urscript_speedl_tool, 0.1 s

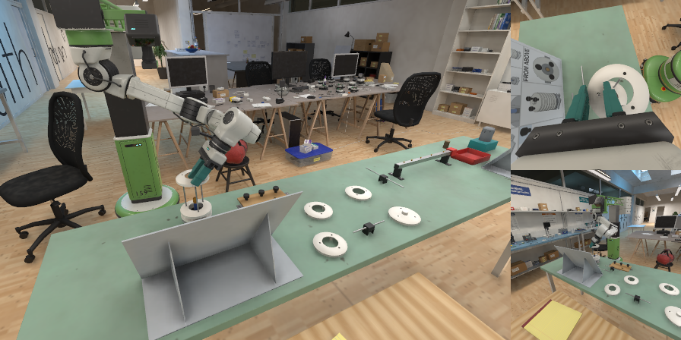R -195 408 737, -61 76 -23, -42 -7 90, 29. Base. Camera 616, 0 45 89, 100 0 0

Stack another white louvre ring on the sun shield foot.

speedl(in_tool([-0.016, -0.001, 0.023, 0.00, 0.00, 0.00]), a=5)
rq_move(254)
set_base([0.000, 0.000, 0.00])
